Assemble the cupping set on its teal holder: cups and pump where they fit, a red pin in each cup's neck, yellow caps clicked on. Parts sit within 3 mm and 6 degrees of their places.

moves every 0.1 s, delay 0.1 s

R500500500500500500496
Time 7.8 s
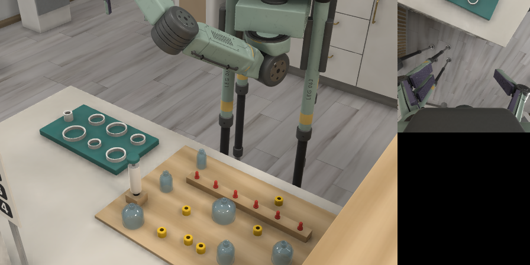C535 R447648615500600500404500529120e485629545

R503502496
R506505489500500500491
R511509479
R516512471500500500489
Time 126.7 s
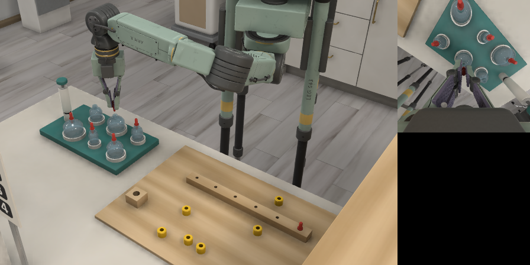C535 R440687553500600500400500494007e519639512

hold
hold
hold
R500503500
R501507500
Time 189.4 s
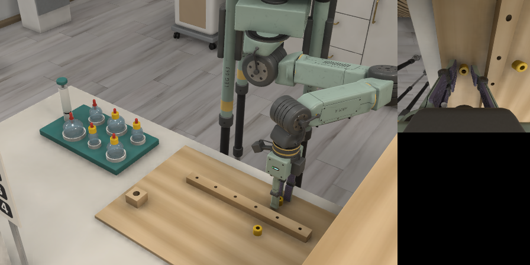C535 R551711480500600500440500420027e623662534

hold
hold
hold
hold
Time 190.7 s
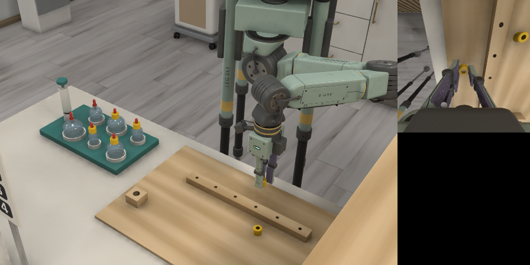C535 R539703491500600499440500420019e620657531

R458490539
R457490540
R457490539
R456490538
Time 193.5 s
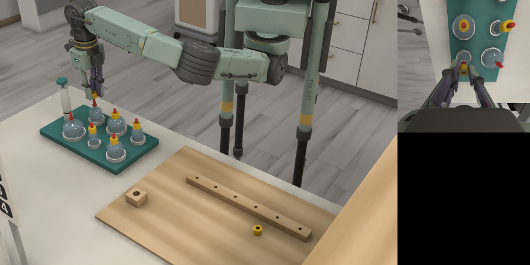C535 R423687567500600500440500420019e500639522

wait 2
R500505500
R499510500
R499513500
R500513500
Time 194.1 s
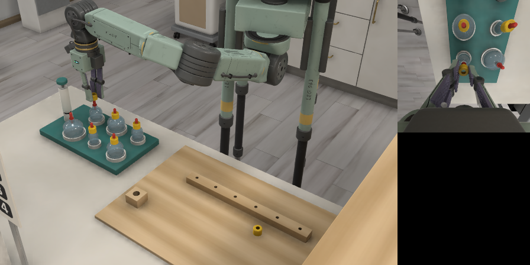C535 R423689567500600500440500420019e500640522

R501513500
R500512500
hold
R500502500
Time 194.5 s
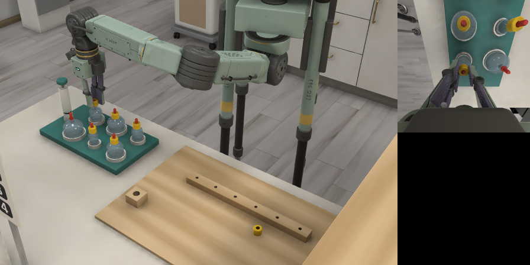C535 R423694567500600500440500420019e500643521

hold
hold
R500504500
R500508500
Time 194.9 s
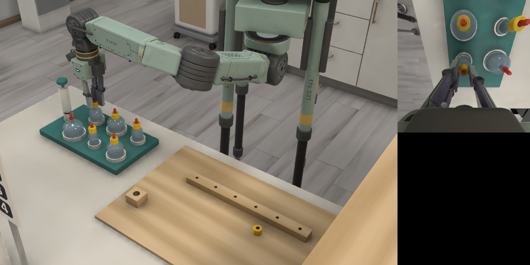C535 R423695567500600500440500420019e500643521

R500509500
R500508500
R500508500
hold
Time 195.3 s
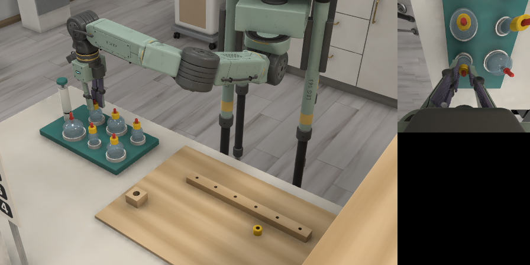C535 R423697567499600500440500420019e500644520

R500505499
R500502499
R500498500
R500495500
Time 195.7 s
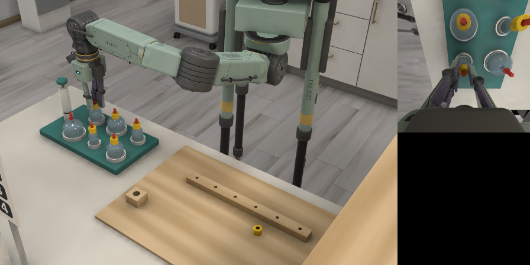C535 R423697567500600500440500420019e500644520

R500494500
hold
hold
hold
hold
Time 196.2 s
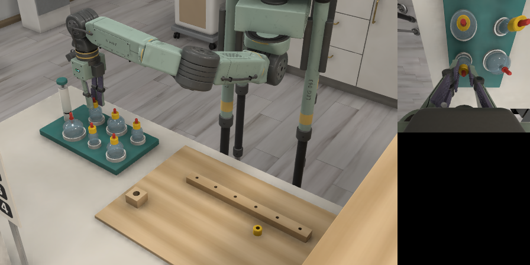C535 R423695567500600500440500420019e500643521

R500502500
R500504500500500500515
hold
hold
hold
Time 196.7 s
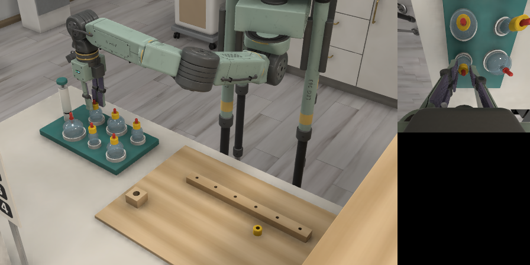C535 R423696567500600500440500420029e500643520

hold
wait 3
R500492500
R501482499
R506471496
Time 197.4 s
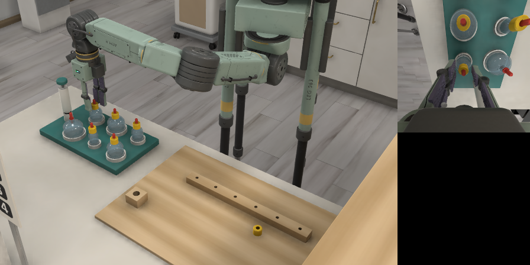C535 R423695567500600500440500420034e500643521

R513466490
R527474480
R539485472
R546497466
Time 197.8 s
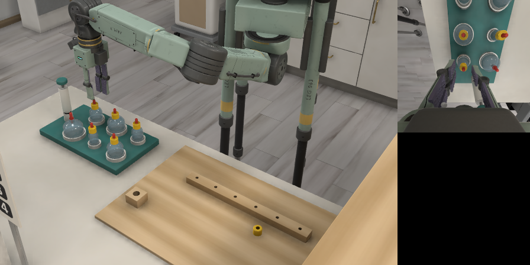C535 R428683563499600500440500420034e506637519

R547502466
R547505466
R548506465
R546507465
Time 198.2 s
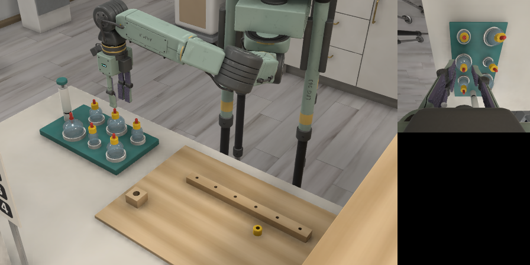C535 R447683550499600500440499420034e527638509

R547507464
R546506464
R544506463
R543507462e549518496
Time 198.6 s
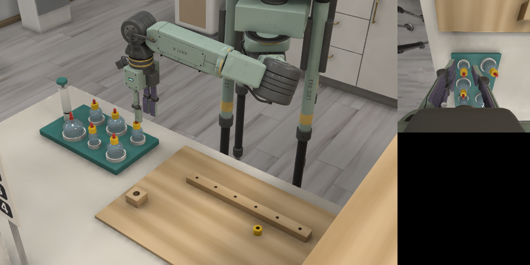C535 R466685535499600500440499420034e549643503

R543507462e551508503
R542506461e552500509
R543506459
R540506459
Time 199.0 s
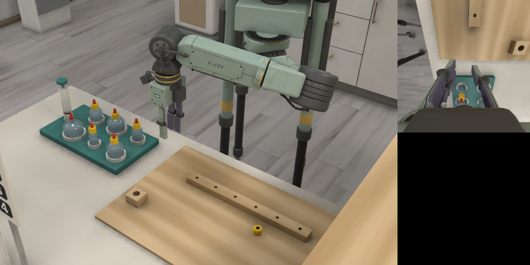C535 R483688519499600500440500420034e571647504

R540506457e541501515
R538506457e537496517
R538505456e532501515
R536506455e526508511
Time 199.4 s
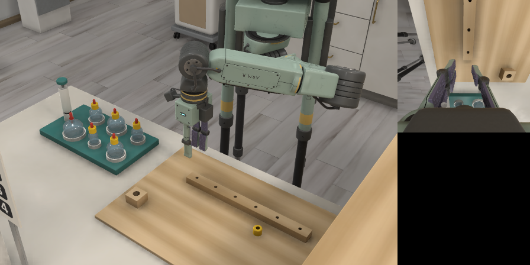C535 R499690502500600500440500420034e588648509

R536506454e522497514
R534506454e517495512
R534505454e513500508
R533507454
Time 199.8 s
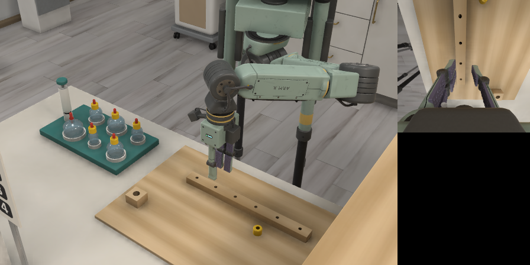C535 R514693484500600501440500420034e597649514

R534508454
R533511455
R530515458
R522519468
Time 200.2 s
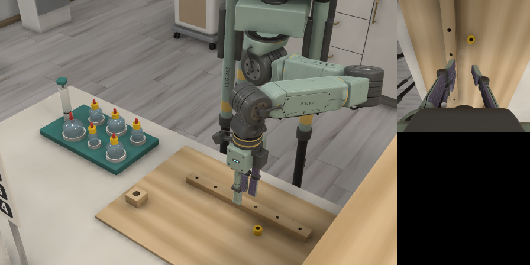C535 R528696465500600501440500420034e601653515

R514520479
R506517489
R502512496
R499507500
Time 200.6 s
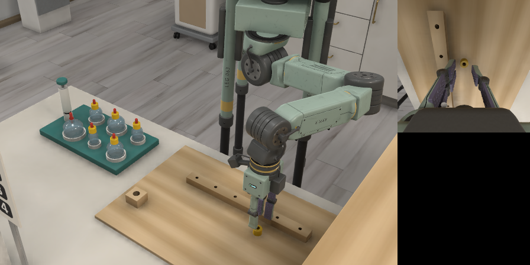C535 R535703455500600501440500420034e601657515

hold
hold
hold
hold
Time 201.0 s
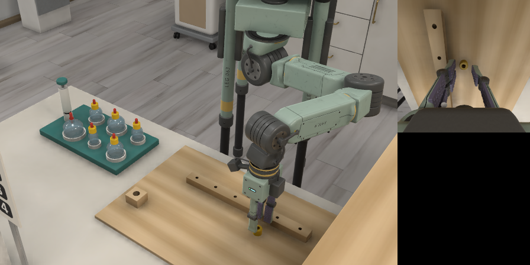C535 R535705455500600500440500420034e602658515

R500504500
R500508500
R500511500
R500512500
R500511500
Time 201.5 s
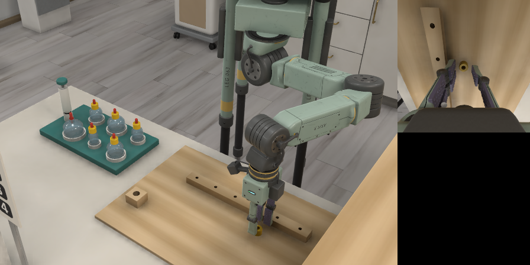C535 R535708455500600500440500420034e602659514

R500508500
hold
hold
hold
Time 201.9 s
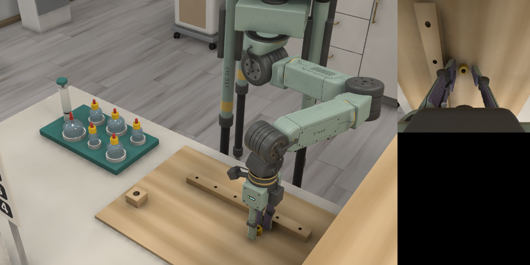C535 R535711455500600500440500420034e602661514

R500500500500500500465
hold
hold
hold
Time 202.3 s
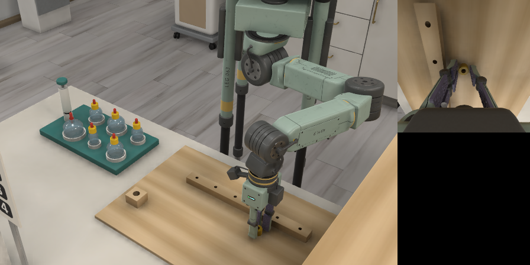C535 R535711455500600500440500420023e602661514

hold
hold
hold
hold
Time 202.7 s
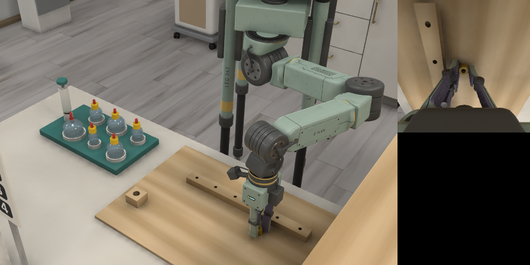C535 R535711455500600500440500420019e602661514

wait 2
R499491501
R497482504
R488475513
R477474523
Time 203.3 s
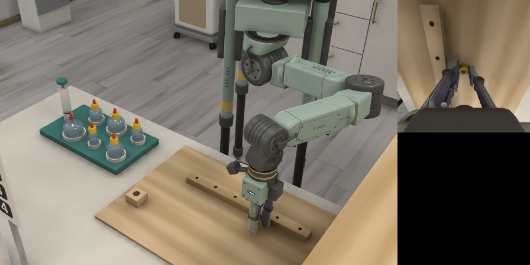C535 R534706456500600500440500420019e602659515

R468478532
R462483539
R459488543
R458490542
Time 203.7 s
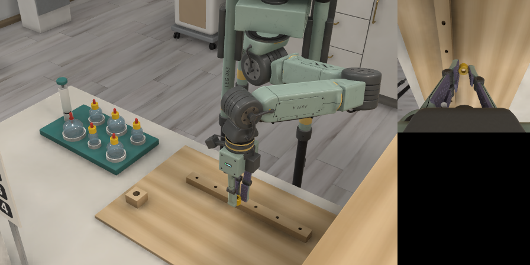C535 R521698470500600499440500420019e599653514

R457492542
R458492541
R457492542
R457492541
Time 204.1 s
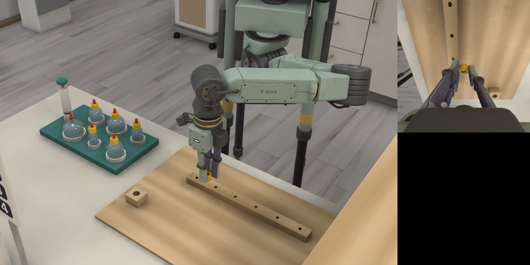C535 R506695485500600499440500420019e591648511

R456492539
R455491538
R454491537
R454492536
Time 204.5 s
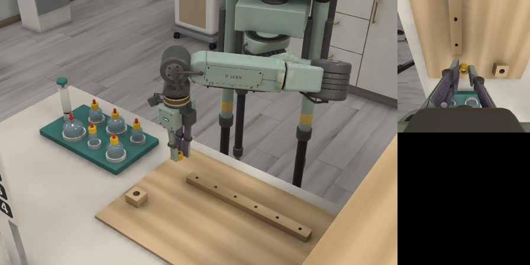C535 R485691503500600500440500420019e577643507

R453492535
R453492534e449497495
R452492533e445506494
R450492532e444504499
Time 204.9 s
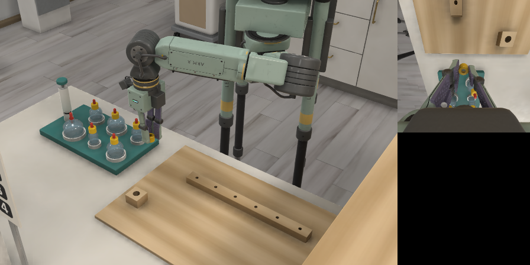C535 R466688518500600500440500420019e557639505

R449492530
R449491530
R449491529
R448492527
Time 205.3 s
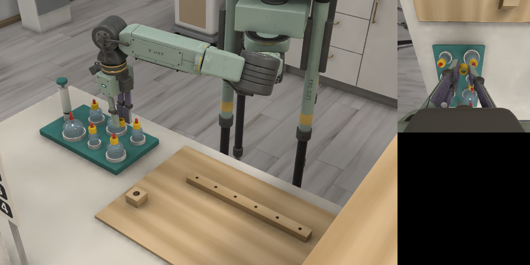C535 R445684530501600500440501420019e534638507

R447493527
R447493527
R448496527
R451500525
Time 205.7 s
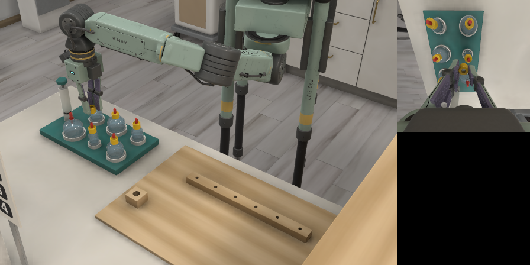C535 R427682540501600500440501420019e512637516

R461508520
R472514513
R486516506
R495513501
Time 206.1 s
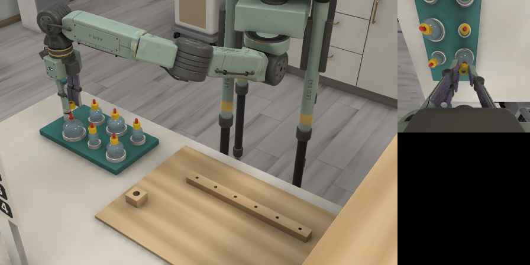C535 R410684549501600500440500420019e496639525

hold
R500502499
hold
hold
hold
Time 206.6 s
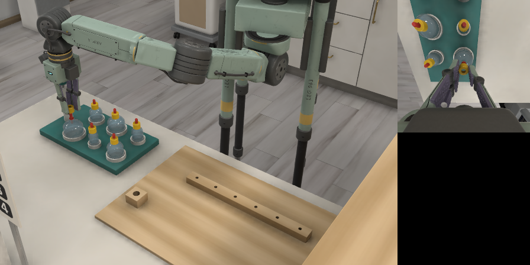C535 R409687549500600500440500420019e495641525

R500505500
R500510501
R500513500
R500513500
R500513500
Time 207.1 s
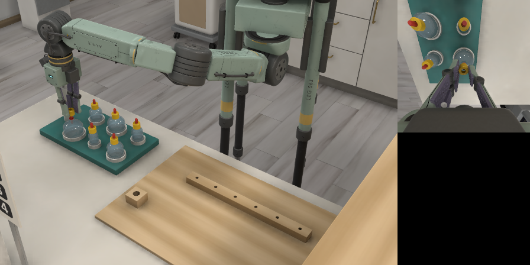C535 R409691549500600500440500420019e495642525

R500511500
R500506500
hold
hold
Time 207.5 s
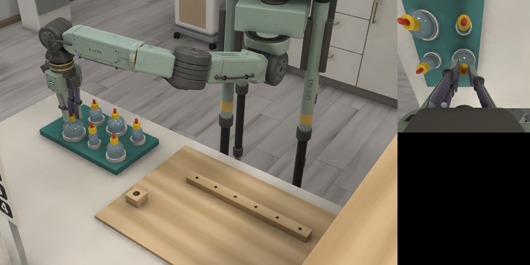C535 R409695549500600500440500420019e495644524

R500504500
R500508500
R500509499
R500509500
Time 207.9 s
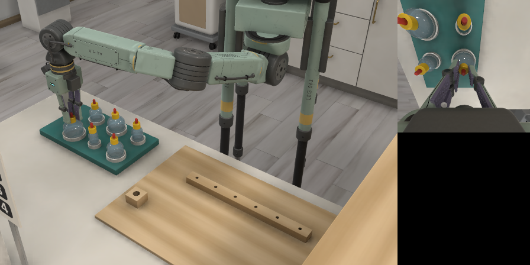C535 R409696549500600500440500420019e495645523

R500510500
hold
R500507500
R500504500
R500500500
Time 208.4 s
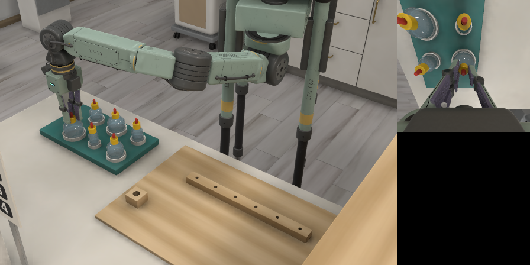C535 R409696549500600500440500420019e495645523

R500497500
R500496500
R500496500
hold
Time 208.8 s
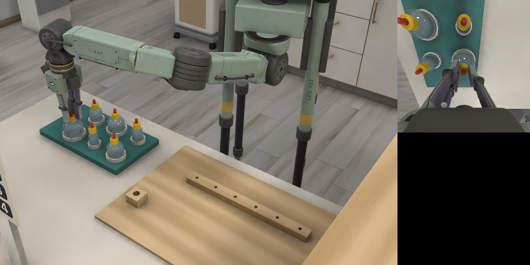C535 R409695549500600500440500420019e495645523

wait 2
R500502500
R500504500500500500515
R500504500
hold
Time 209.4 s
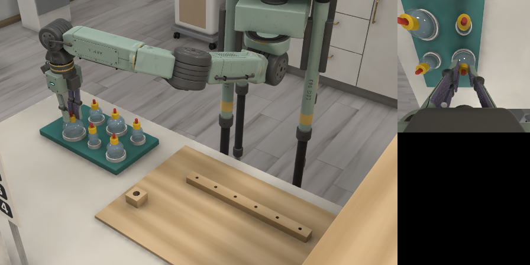C535 R409696549500600500440500420021e495645523

hold
hold
hold
R500493500
R500484500
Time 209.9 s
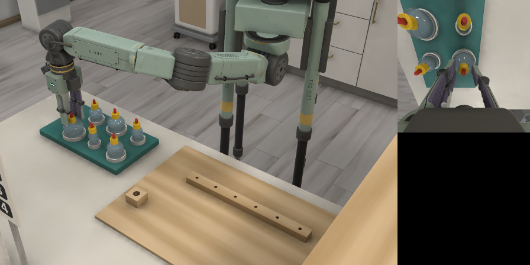C535 R409696549500600500440500420035e495645523

R500472500
R501465500500500500540
R504461501500500500540
R508461502500500500540
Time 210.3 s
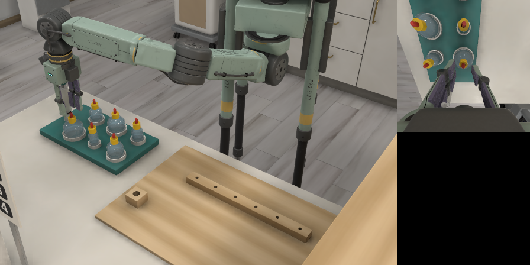C535 R409686549500600500440500420035e495641525

R512464504500500499540
R515467504500500499540
R513475504500500500540
R510483502500500500540
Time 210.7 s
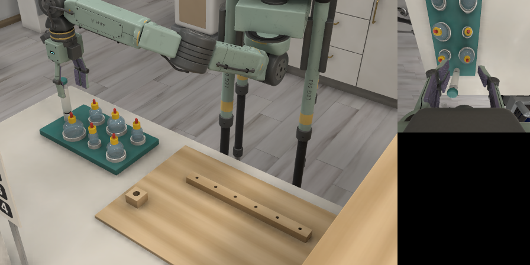C535 R414671551500600500440500420066e498634528

R505492501500500500540
R502497501500500499536
hold
hold
